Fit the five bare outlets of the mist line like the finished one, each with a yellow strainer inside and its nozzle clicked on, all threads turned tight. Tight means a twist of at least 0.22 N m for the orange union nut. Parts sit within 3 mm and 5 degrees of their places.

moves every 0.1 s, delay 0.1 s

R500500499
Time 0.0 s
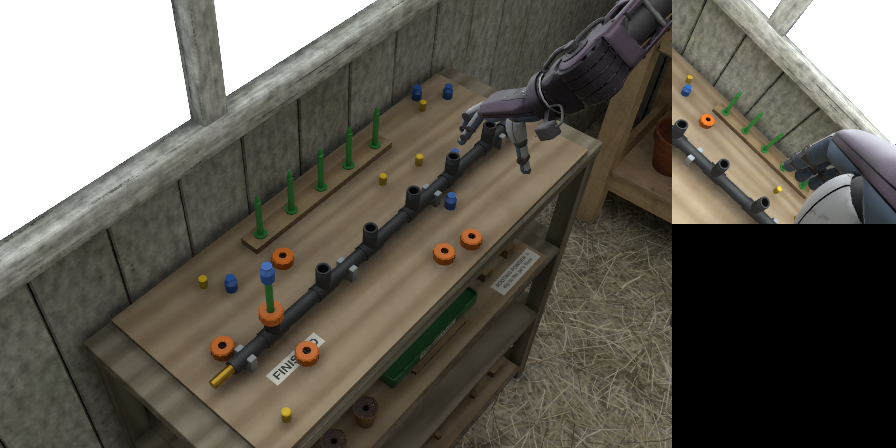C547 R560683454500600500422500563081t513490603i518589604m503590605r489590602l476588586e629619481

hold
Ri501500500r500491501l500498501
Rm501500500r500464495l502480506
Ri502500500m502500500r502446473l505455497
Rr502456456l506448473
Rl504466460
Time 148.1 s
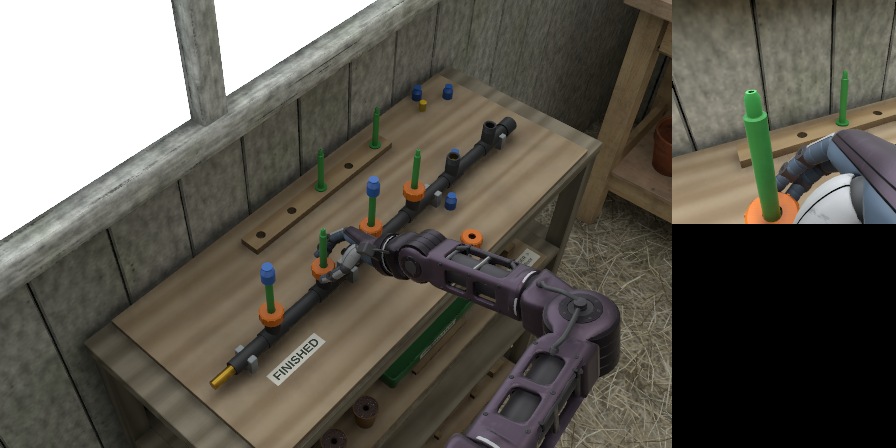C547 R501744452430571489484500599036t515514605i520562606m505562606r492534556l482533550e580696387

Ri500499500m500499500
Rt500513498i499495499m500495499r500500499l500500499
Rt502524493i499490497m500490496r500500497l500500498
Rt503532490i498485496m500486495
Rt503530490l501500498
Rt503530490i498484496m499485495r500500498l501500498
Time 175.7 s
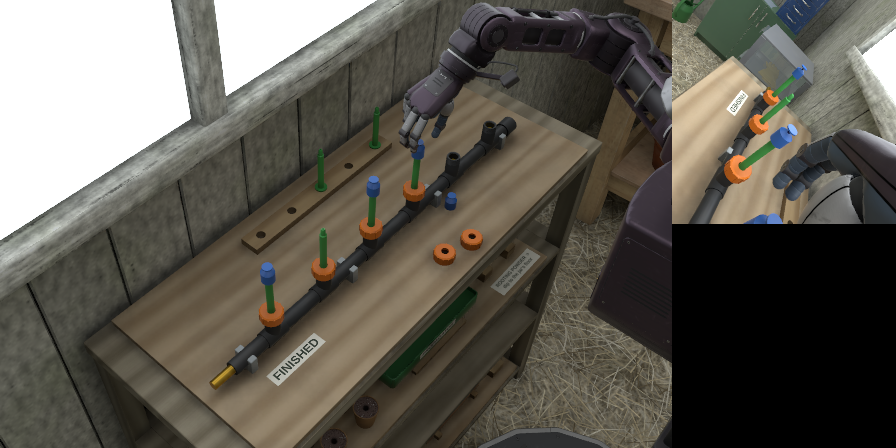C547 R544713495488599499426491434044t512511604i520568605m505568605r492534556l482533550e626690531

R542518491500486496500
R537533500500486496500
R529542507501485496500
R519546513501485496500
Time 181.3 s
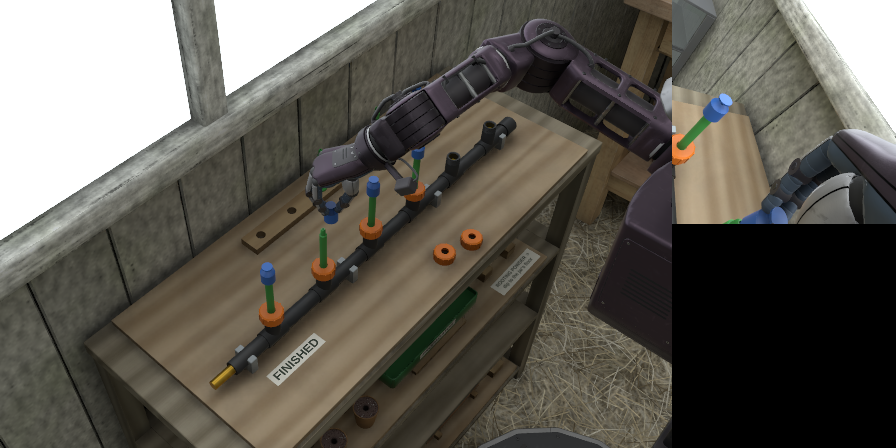C547 R500709451491599508400491501007t513527604i520545605m506548607r491536547l482535543e579672492

R500500500500500501500t501510497i499495498m499491496
R501500500
hold
R500503500501500501500
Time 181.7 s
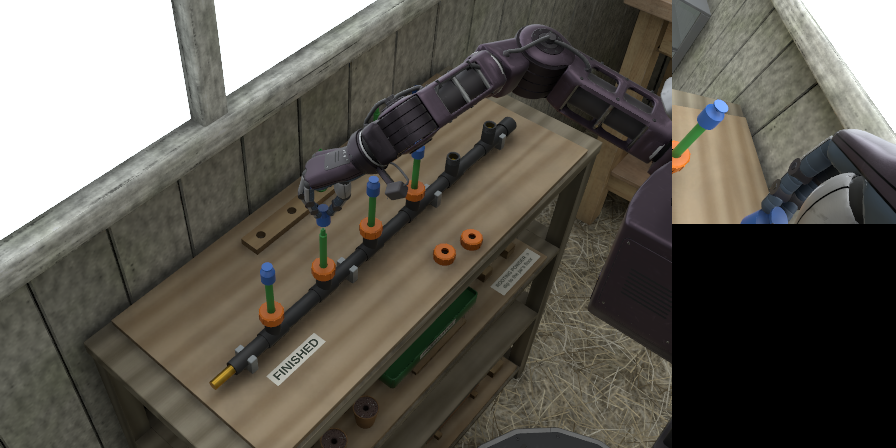C547 R500709451490599508401490501007t513527604i520545605m505548607r491536547l482535543e579672492

R500509500502500501500
R501513500503500501500
R501514500e500502501
R501512500501500501500
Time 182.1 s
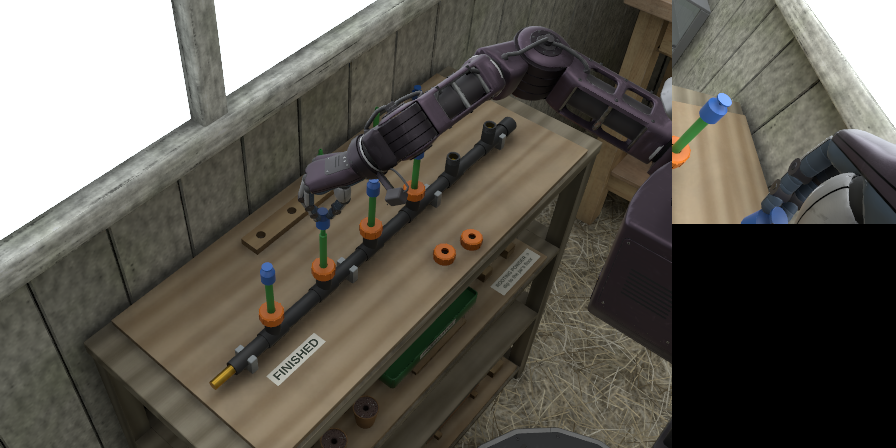C547 R500713451489599511401489501007t513527604i520545605m505548607r491536547l482535543e578674492

R500511500
R500510499
R500511499t501511497i499494498
R500512500t501512497m500490495
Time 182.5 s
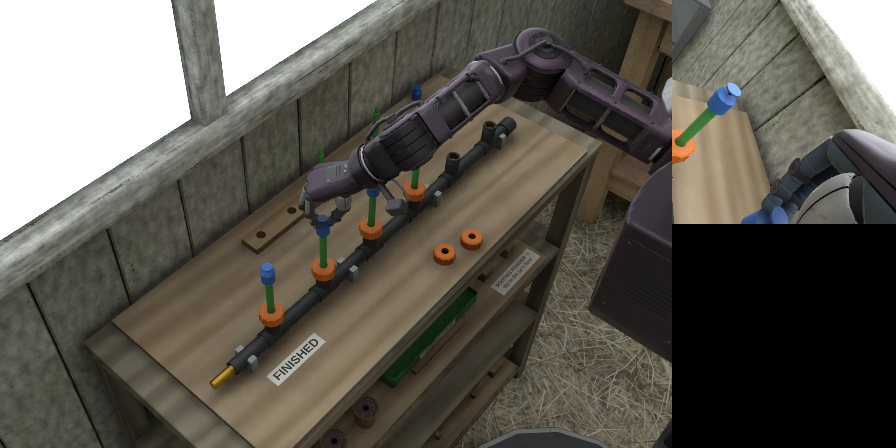C547 R500716451488599511401487501007t513527604i520545605m505548607r491536547l482535543e578675493

R500514500t501513496i499493498
R499513500
R500512500
R499511500
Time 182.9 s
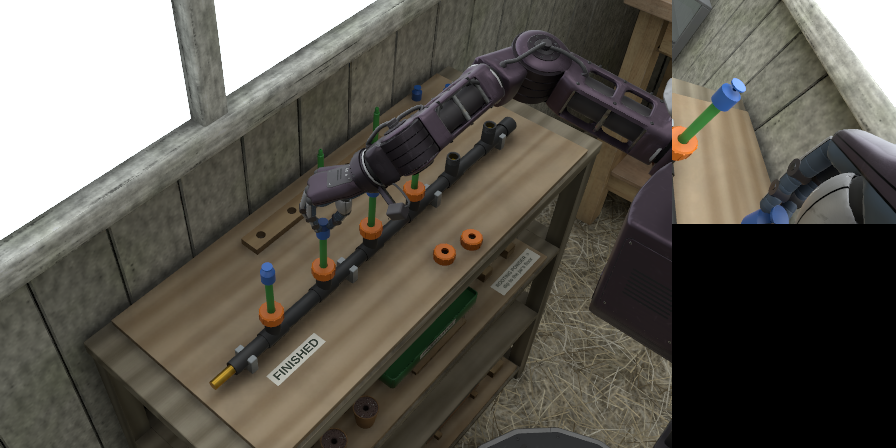C547 R500717451487599511401487501006t513528604i521545606m506549607r491536547l482535543e578676493

R499508500
R499504500
R499499500
R499497500
